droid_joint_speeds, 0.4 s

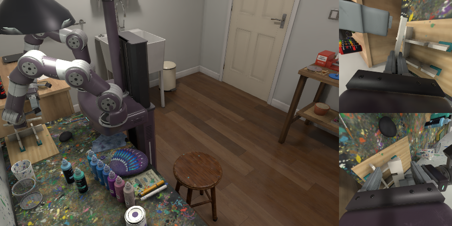R joints 30 2 54 99 48 53 -63, 347 -199 145, 10 63 -77, 7 77 64, 79. L joints -27 42 19 91 87 45 -55, 423 -176 128, -5 -77 -64, 10 64 -77, 8. Torso joints 654. Base. Camera 323 1054 829, -46 -69 -56, -83 55 0

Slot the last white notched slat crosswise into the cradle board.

[-0.02, -0.20, -0.15, 0.48, -0.05, -0.24, 0.60, 0.06, -0.11, -0.07, -0.07, -0.03, -0.55, -0.33, 0.69, 1.00, 0.001, 0.000, 0.000, 0.000]
